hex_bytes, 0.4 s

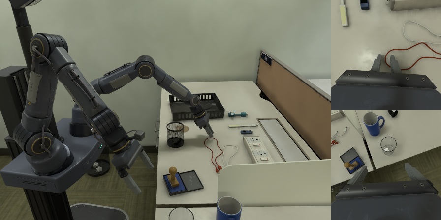R -88 573 643, 48 87 -14, -28 0 -96, 110. L 234 764 1201, 48 87 -11, -21 0 -98, 25. Camera 796, -1 45 89, 100 3 0

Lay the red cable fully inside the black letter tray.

8008008008008008000007CE7F88CD7EF7FA81CC58
